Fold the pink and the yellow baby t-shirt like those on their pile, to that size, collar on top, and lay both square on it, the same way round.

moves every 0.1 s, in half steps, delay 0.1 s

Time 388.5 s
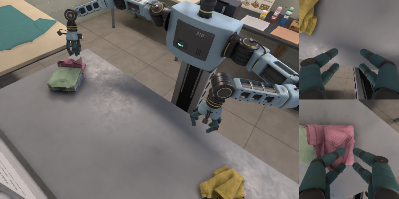C548 R397675503499594465504535594015t519484631i519515631m481515631r481484631e467603544 L571654366500600500413500549044t518530631i519470631m481470631r481531631e647605367

R504502524476500501500
R502506523476500501500
R502512523475500503500
R502520520473500501500
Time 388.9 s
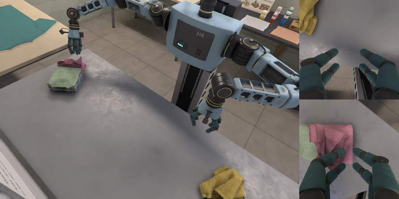C548 R397675506498588453504547588015t519484631i519515631m481515631r481484631e469602546 L571654366500600500413500549044t518530631i519470631m481470631r481531631e647605367

R502526520473500501500
R503530518473500501500
R502532517476500501500
R501532514477500502500
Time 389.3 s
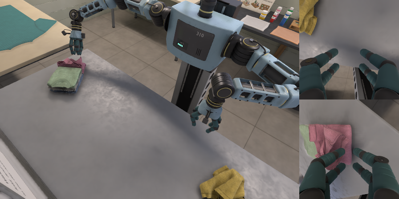C548 R397679509498581441504559581015t519484631i519515631m481516631r481484631e468604545 L571654366500600499413500549044t518530631i519470631m481470631r481531631e647605367

R500530513483500502500
R501528508487500503500
R500526503
R501524498
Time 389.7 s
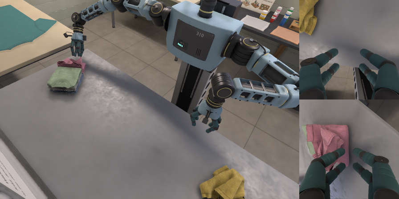C548 R397683510497575434503566575015t519484631i519515631m481516631r481484631e467607543 L571654366500600499413500549044t518530631i519470631m481470631r481531631e647605367

R501524496
R502522491
R502518488
R500514487
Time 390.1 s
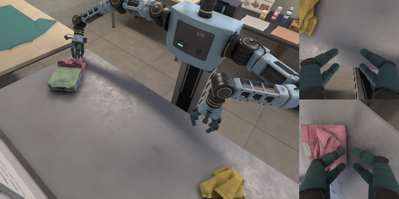C548 R397687509497574433503567574015t519484631i519515631m481516631r481484631e466609541 L571654366500600499413501549044t518530631i519470631m481470631r481531631e647605367

R500510487
R500506484
R501504483
R501502483
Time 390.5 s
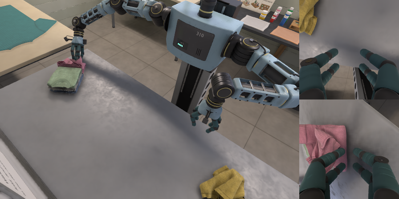C548 R397688507497574433503567574015t519484631i519515631m481516631r481484631e465610540 L571654366500600499413501549044t518530631i519470631m481470631r481531631e647605367

R500502482
R500500482
R501500480
R501500480
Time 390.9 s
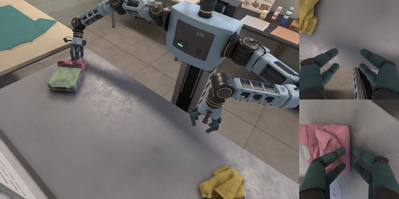C548 R397688504497575433503567574015t519484631i519515631m481516631r481484631e465610540 L571654366500600499413501549044t518530631i519470631m481470631r481531631e647605367

R501502483
R500502484
R500500487
R500496487
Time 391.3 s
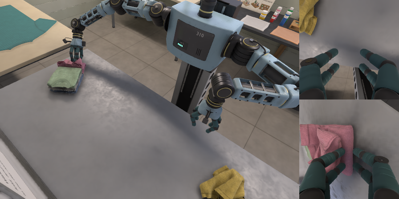C548 R397688502497575433503567574015t519484631i519515631m481516631r481484631e465610540 L571654366500600499413501549044t518530631i519470631m481470631r481531631e647605367

R502492488497500500500
R502488488
R502484488496500499500
R500482490
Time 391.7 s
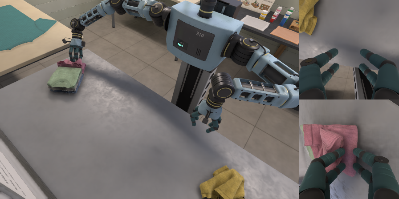C548 R397687500497574433503567574015t519484631i519515631m481516631r481484631e465610540 L571654366500600499413501549044t518530631i519470631m481470631r481531631e647605367

R501482493497500500500
R501482493497500500500
R502484494496500502500
R501488496
